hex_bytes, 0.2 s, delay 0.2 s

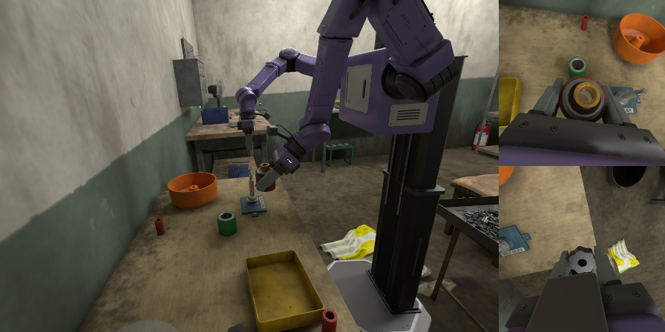R -18 282 1034, 1 100 0, 0 0 100, 42. L 16 283 638, -73 69 3, 4 0 100, 62. Camera 1246, -2 34 94, 100 7 0

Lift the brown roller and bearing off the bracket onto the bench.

800800800800800800A9166576794C82B8057D0731
